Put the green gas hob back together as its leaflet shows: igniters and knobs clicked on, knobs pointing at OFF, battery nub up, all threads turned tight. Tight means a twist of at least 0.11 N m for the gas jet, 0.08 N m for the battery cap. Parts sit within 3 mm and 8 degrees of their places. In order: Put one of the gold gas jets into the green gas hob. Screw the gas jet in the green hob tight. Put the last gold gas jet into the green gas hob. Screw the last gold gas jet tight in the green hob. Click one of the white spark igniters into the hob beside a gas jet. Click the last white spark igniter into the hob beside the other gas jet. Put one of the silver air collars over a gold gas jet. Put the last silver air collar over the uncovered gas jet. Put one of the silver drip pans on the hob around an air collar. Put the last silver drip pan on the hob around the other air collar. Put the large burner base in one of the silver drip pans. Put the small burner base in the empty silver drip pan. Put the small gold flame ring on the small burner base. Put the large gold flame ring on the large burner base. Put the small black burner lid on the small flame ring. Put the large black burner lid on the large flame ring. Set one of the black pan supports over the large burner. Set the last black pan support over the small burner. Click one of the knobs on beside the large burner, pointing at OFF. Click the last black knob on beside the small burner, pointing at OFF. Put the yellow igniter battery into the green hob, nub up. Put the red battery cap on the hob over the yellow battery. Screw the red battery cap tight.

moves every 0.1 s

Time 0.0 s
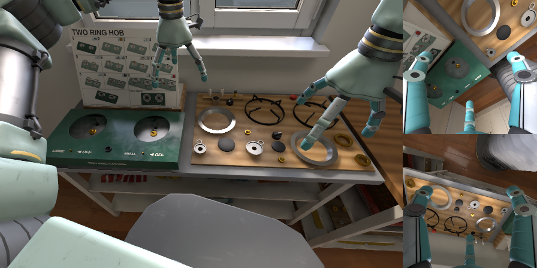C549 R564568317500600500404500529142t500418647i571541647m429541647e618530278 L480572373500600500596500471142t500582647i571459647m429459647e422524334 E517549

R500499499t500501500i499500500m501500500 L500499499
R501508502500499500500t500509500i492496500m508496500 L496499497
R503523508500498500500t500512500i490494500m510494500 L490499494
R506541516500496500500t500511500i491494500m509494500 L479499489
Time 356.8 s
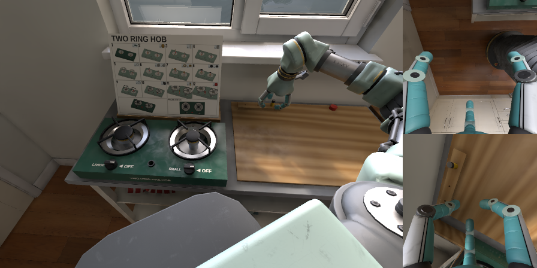C549 R569612393502596527481527405043t500470646i526515646m474515646e612560322 L372570282500600500590500543142t500582647i571459647m429459647e359529214 E475549

R548515545505512503500
R536520541504508502500
R520520536
R508514532
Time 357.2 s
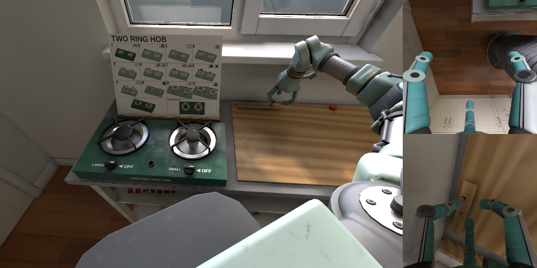C549 R582619408502595530471529409043t500470646i526515646m474515646e609563324 L372570282500600500590500543142t500582647i571459647m429459647e359529214 E475549

R500507521
hold
hold
hold
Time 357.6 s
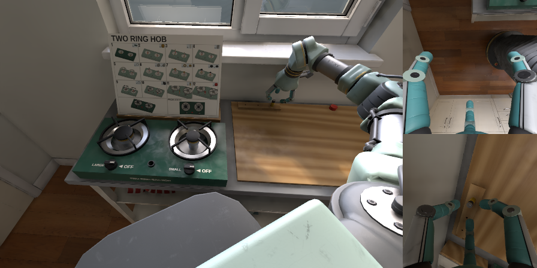C549 R582620412502595531472530409043t500470646i526515646m474515646e605565328 L372570281500600500590500543142t500582647i571459647m429459647e359529214 E475549

hold
hold
hold
R498498499
hold
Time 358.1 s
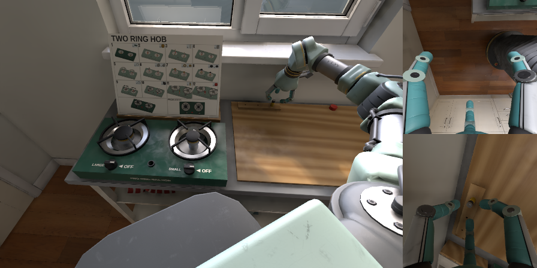C549 R582620412502595531472530409043t500470646i526515646m474515646e605565328 L372570281500600500590500543142t500582647i571459647m429459647e359529214 E475549

hold
R499498499
hold
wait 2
R500505503500501500500t500504500i497498500m504498500
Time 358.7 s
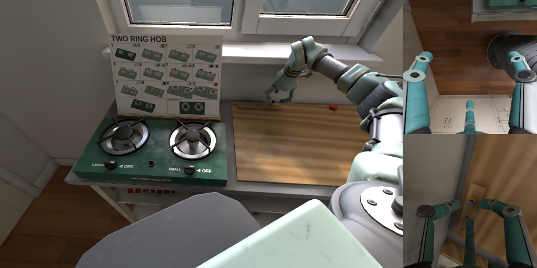C549 R581620412502595531472530409043t500471646i526515646m474515646e605565328 L372570281500600500590500543142t500582647i571459647m429459647e359529214 E475549

R501512506
R501518506t500504500i497498500m504498500
R501518503t500504500i497498500m504498500
R500512500i497498500
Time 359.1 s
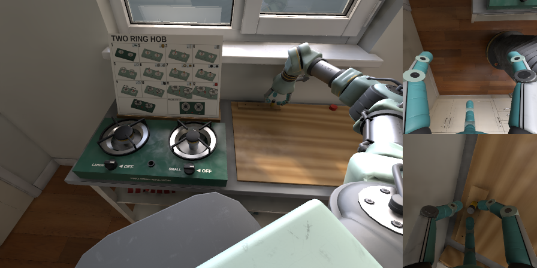C549 R581627414502595530471530409032t500476646i522512646m479512646e603567329 L372570281500600500590500543142t500582647i571459647m429459647e359528214 E475549

Ri496498499m504498499
Rt500509497i488494495m512493495
R500498498t500502499i497499499m503498499
Rt500507497i492495496m509495496
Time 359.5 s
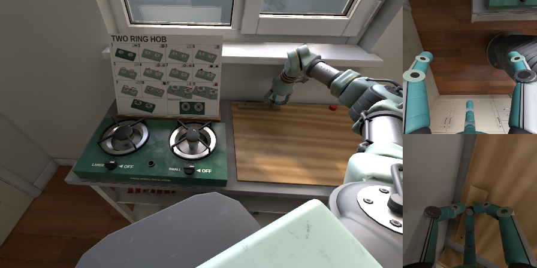C549 R581627414502595531471530409018t500481645i515509644m487508644e602568329 L372570281500600500590500543142t500582647i571459647m429459647e359529214 E475549

Rt500499502i502501503m498501503
Rt500500502m499500503
Rt500500502i502501503m499500503
Rt500503501i498499501m503498501
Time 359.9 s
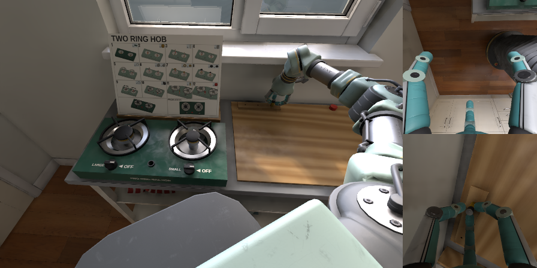C549 R581627414502595531471530409018t500483646i516509646m487507647e603568329 L372570281500600500590500543142t500582647i571459647m429459647e359529214 E475549

Rt500504500i497498500m504498500
Rt500504500i496498500m505497500
Rt500505500i496498500m505497500
Rt500502499i497499499m503498498
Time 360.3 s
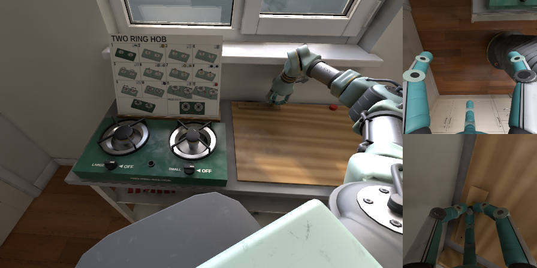C549 R581627414502595531471530409011t500486647i513508647m490506648e603568329 L372570281500600500590500543142t500582647i571459647m429459647e359529214 E475549

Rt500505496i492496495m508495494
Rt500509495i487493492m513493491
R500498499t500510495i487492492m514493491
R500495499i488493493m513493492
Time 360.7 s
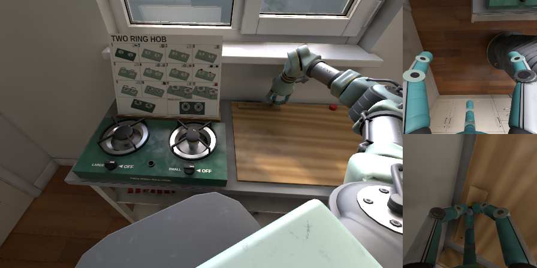C549 R581627414502595530471530409009t500487646i512507646m491505646e603568329 L372570281500600500590500543142t500582647i571459647m429459647e359529214 E475549

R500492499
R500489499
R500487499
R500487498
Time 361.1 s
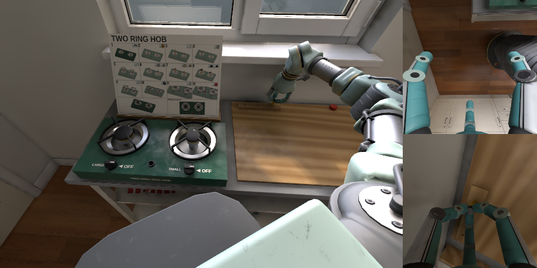C549 R582624414502595530471530409009t500487646i513507646m491504646e603567329 L372570281500600500590500543142t500582647i571459647m429459647e359529214 E475549

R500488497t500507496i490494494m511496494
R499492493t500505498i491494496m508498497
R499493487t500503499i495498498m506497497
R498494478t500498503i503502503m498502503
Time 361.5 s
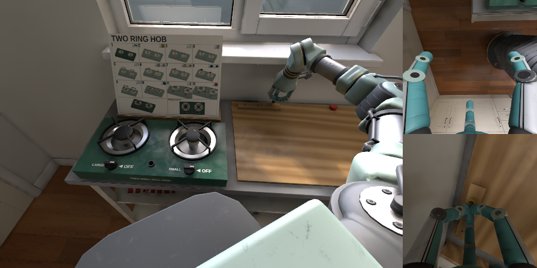C549 R581621412502595531471530409000t500491644i508504644m495502644e605566328 L372570281500600500590500543142t500582647i571459647m429459647e359529214 E475549

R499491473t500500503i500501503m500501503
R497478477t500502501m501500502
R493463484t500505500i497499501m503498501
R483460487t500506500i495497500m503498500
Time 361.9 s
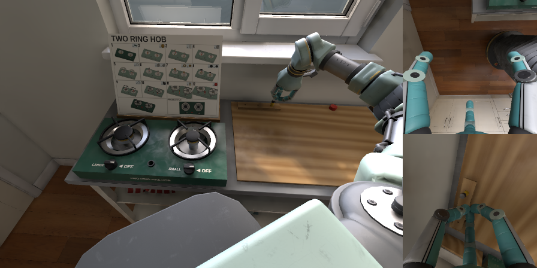C549 R579613405502595531471530409001t500492647i508505647m494504648e610562323 L372570282500600500590500543142t500582647i571459647m429459647e359529214 E475549

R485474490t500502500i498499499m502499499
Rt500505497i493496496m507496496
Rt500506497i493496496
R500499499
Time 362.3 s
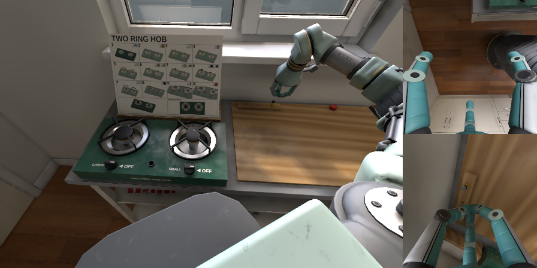C549 R577609403502595531471530409000t500493647i507504647m494504648e610560324 L372570282500600500590500543142t500582647i571459647m429459647e359529214 E475549

R502499499500503501500t500505498
R508501499500515505500t500499499i499499499m501499498
R514506501499528509500t500490499i507504499m492504499
R514519504499540513500t500486499i512507499m487507499
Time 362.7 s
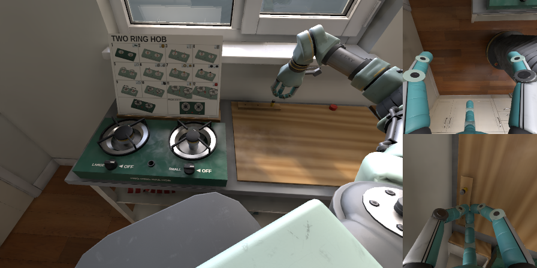C549 R580611403502596529450527417007t500487647i510505646m491505646e611561323 L372570282500600500590500543142t500582647i571459647m429459647e359529214 E475549

R509530510498542513500t500488500i511507500m488507500
R504529520499530509500
R502518526m496502500
R501507520
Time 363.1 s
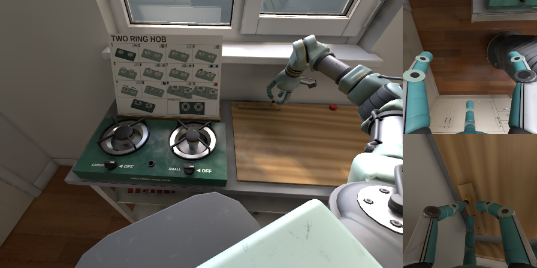C549 R581620410502596527424519438028t500478647i519511647m481511647e606566327 L372570282500600500590500543142t500582647i571459647m429459647e359528214 E475549

hold
hold
hold
hold
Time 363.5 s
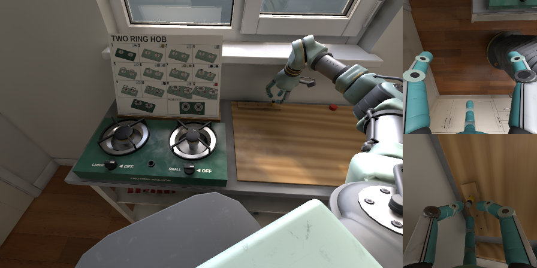C549 R581620412502596528424519438028t500478647i519511647m481511646e604566329 L372570281500600500590500543142t500582647i571459647m429459647e359529214 E475549

hold
hold
hold
R501498499
hold
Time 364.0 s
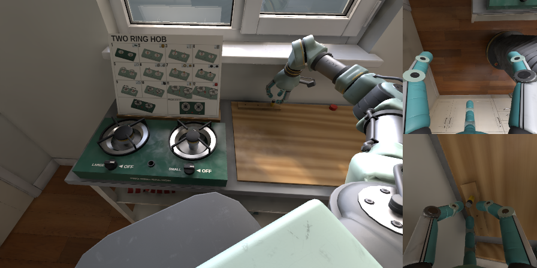C549 R581620412502596528424519438028t500478647i519511647m481511646e604566328 L372570281500600500590500543142t500582647i571459647m429459647e359529214 E475549

hold
hold
R500505504
R501512508
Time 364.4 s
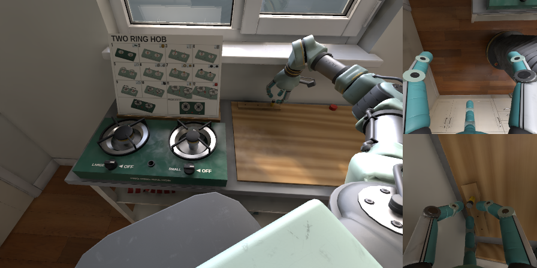C549 R582621413502596528424519438028t500478647i519511647m481511646e604566329 L372570281500600500590500543142t500582647i571459647m429459647e359529214 E475549

R501517507
R501516503
R500513499
R500510499
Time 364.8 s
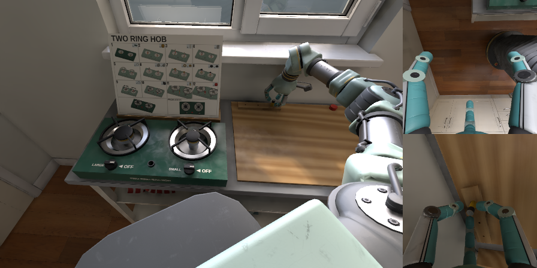C549 R582627414502596528424519438028t500478647i519511647m481511646e601569330 L372570281500600500590500543142t500582647i571459647m429459647e359529214 E475549

R500506498
R500502499
hold
hold
Rt500505500i496497500m504498500
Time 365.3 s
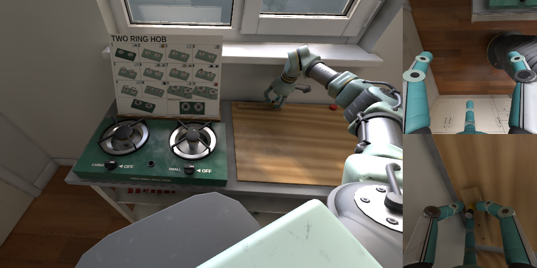C549 R582629414502596528424519438028t500478647i519511647m481511646e601570330 L372570281500600500590500543142t500582647i571459647m429459647e359529214 E475549

hold
Rt500505500i495497500m504498500
Rt500505500i495497500m504498500
Rt500505500i495497500m504498500
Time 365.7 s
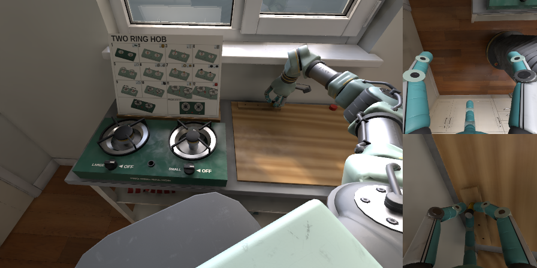C549 R582629414502596528424519438017t500484647i514508647m485509647e601570330 L372570281500600500590500543142t500582647i571459647m429459647e359529214 E475549

Rt500505500i495497500m504497500
Rt500505500i495497500m504497500
Rt500503499i496498498m504498498
Rt500507496i490495494m510495494
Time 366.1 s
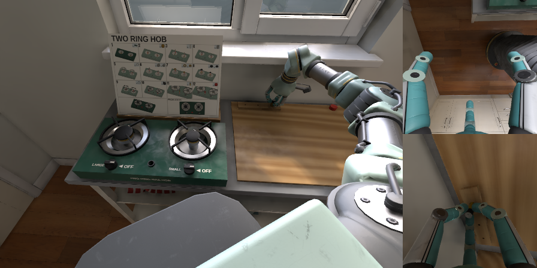C549 R582629414502596528424519438011t500488648i511506648m487508648e601570330 L372570281500600500590500543142t500582647i571459647m429459647e359529214 E475549

Rt500512493i484491489m516491490
Rt500513493i483490489m517491490
Rt500512493
R500497499i484491490
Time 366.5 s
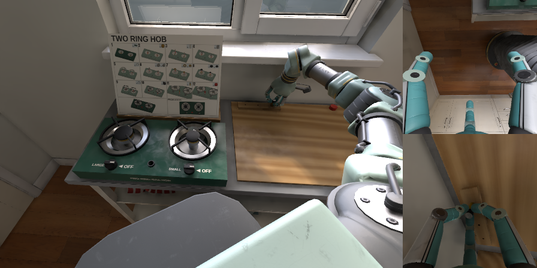C549 R582629414502596528424519438009t500489646i510506646m488507646e601570330 L372570281500600500590500543142t500582647i571459647m429459647e359529214 E475549

R500494499
R500491499t500511494
R500489499
R500488499
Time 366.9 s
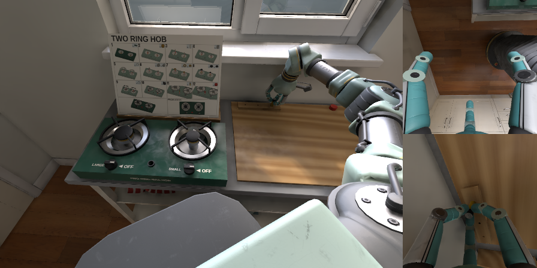C549 R582627414502596528424519438009t500489646i510506647m488507646e601569330 L372570281500600500590500543142t500582647i571459647m429459647e359529214 E475549

R500488498
R499489496500500501500
R499491493
R499492486
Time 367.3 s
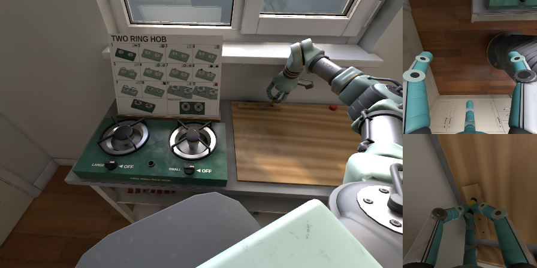C549 R582623413501596528424519438009t500489646i510506647m488507646e602568329 L372570281500600500590500543142t500582647i571459647m429459647e359529214 E475549

R499493476
R499494475
R499496482
hold
